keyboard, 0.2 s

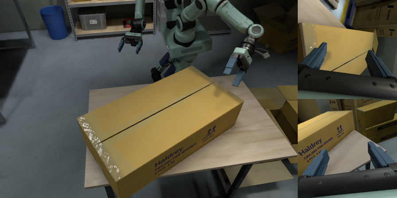R -118 658 1097, -24 23 -94, -97 2 25, 94. L 350 585 745, -48 57 -67, -60 -77 -23, 94. Camera 861, 0 69 73, 100 1 0

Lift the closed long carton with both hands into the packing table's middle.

R> d7 f2 s17 k1 e1 l1 L> d6 f4 s11 i1 q2 j2
